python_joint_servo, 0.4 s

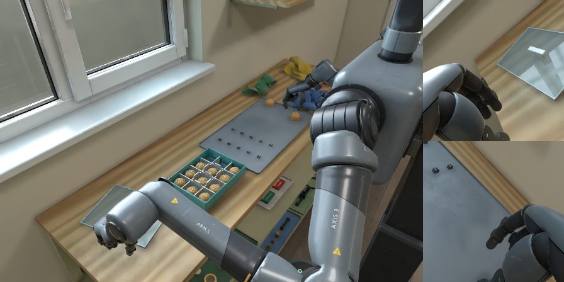R joints 14 104 -65 109 2 -1 87, 451 -442 95, 0 -1 -100, 98 22 0, 25, tips 17 17 124, 26 75 125, 6 44 75, -13 41 66. L joints -29 48 30 118 60 -65 -5, 399 540 168, 0 0 -100, -100 0 0, 29, tips 17 -24 123, 26 -70 125, 6 -70 124, -13 -40 67. Torso joints 713. Base. Camera -57 740 801, 52 -62 -59, -77 -64 -1
right.servo_j([0.241, 1.814, -1.136, 1.904, 0.031, -0.019, 1.522])
right.gripper.move(0.025)
right.move_thumb(0.017, 0.017, 0.124)
right.move_index(0.026, 0.075, 0.125)
right.move_middle(0.006, 0.044, 0.075)
right.move_ring(-0.013, 0.041, 0.066)
left.servo_j([-0.510, 0.841, 0.515, 2.051, 1.054, -1.127, -0.090])
left.gripper.move(0.029)
left.move_thumb(0.017, -0.024, 0.123)
left.move_index(0.026, -0.070, 0.125)
left.move_middle(0.006, -0.070, 0.124)
left.move_ring(-0.013, -0.040, 0.067)
torso.move(0.713)
base.move(0.000, 0.000, 0.000)

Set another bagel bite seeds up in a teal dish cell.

right.servo_j([0.181, 1.769, -1.100, 1.708, 0.102, 0.100, 1.477])
right.gripper.move(0.026)
right.move_thumb(0.017, 0.018, 0.123)
right.move_middle(0.006, 0.044, 0.074)
right.move_ring(-0.013, 0.040, 0.066)
left.move_index(0.026, -0.070, 0.124)
left.move_middle(0.006, -0.069, 0.124)
